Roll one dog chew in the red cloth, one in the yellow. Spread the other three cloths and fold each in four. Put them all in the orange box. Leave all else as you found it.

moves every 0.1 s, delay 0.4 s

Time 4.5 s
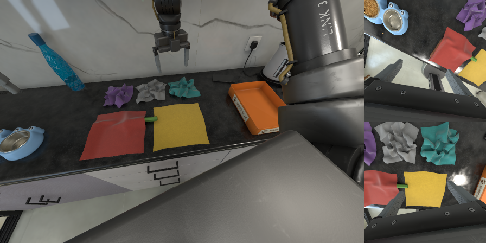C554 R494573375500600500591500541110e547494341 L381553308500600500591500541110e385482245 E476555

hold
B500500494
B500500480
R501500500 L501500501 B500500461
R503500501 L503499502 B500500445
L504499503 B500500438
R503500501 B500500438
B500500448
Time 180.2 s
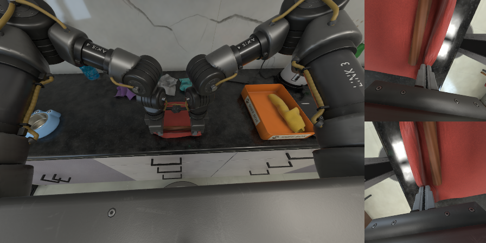C556 R518622320501600490496510599003e571523334 L479623319500600490505490401002e425525326 E497556

R500497509490500499495 L499497509490500499500
R499498509490500499500 L500499509490500499500
R499500510490500500500 L500500509490500499500
R499501510490500500500 L500501509490500500500
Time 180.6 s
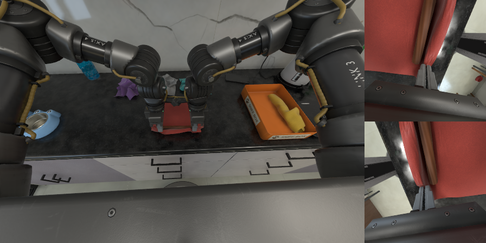C556 R518620323501598479496521598003e572523334 L479620322500598480504480402002e424525326 E497556

R500503510490500500500 L499502509489500500500
R500503509490500499500 L499503509489500500500
R500504509490500499500 L499504509490500500500
R499504507491500499500 L499504508492500500500
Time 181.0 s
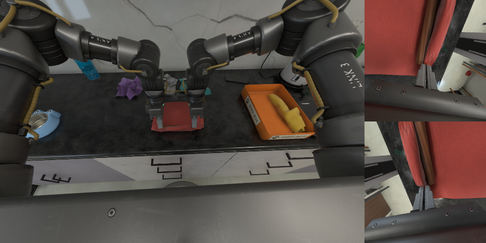C556 R518619327502594466497534594003e571525335 L479619326502594466504466406002e426527327 E497556

R500505506492500499500 L500505507493500500500
R500506506493500499500 L500506506493500499500
R500507506493500500500 L500507505493500499500
R500508506494500500500 L499507505493500500500
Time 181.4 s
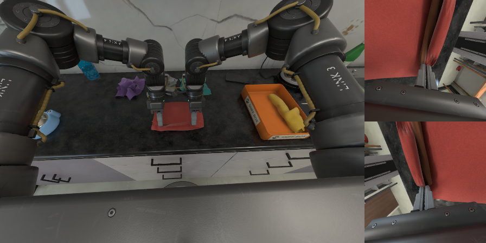C556 R517621330503589454497546589002e566529335 L479621329502589454504454411002e431530328 E497556

R500508505495500500500 L499508505494500500500
R500509504496500499500 L500510505496500500500
R500510504497500499500 L500511504497500500500
R499510502
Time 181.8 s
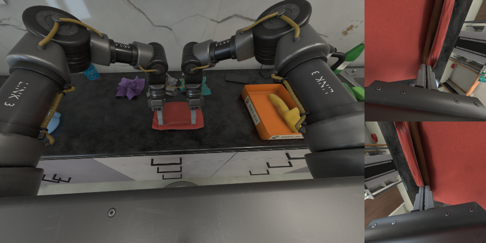C556 R517622333503584445497555584002e560532336 L479622332503584445504445416002e437533330 E497556

R500507500 L499507500
R500502499500500500500
hold
hold
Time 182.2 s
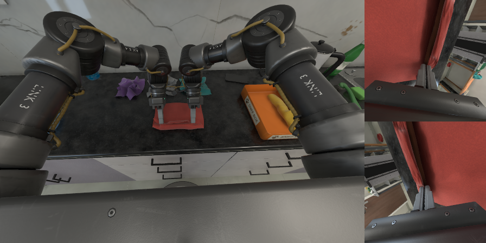C556 R517625334503581441498559581002e556534336 L479624333503580441504441420002e442535330 E497556

hold
hold
hold
R501501500501500500510 L500502500501500500510
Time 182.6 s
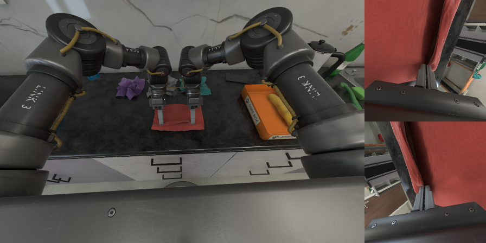C556 R517625334503581441498559581002e556535336 L479625333503581441504441419002e442536330 E497556

R501501501501500500515 L500502501501500500515
R501501502 L500502502
R500500503500500500504 L500502503501500501515
R500499504501500500500 L500500505
